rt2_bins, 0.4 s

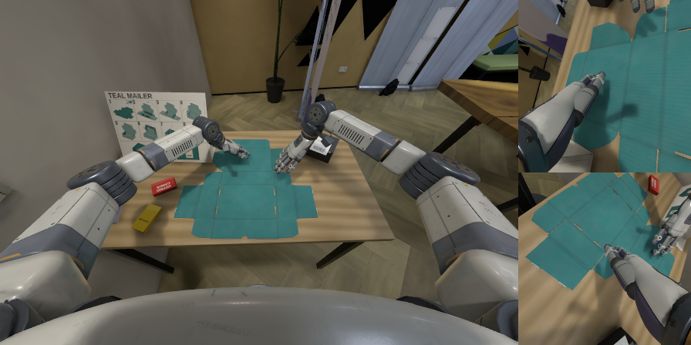R 572 -174 871, -2 -38 -93, -11 92 -37, 30, tips 55 104 74, 27 144 97, 4 153 102, -18 145 97, -40 123 85. L 640 132 809, -14 18 -97, -63 74 23, 19, tips 55 -104 75, 27 -143 97, 8 -133 119, -18 -144 98, -40 -123 85. Base. Head 0 52. Camera 124 -1 1400, 62 0 -79, 0 -100 0

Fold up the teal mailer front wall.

0 104 187 107 148 134 163 175 128 128 128 128 128 128 128 128 128 128 128 128 128 128 128 98 127 143 131 133 145 181 128 128 128 128 128 128 126 110 114 128 128 128 128 128 128 128 128 128 128 128
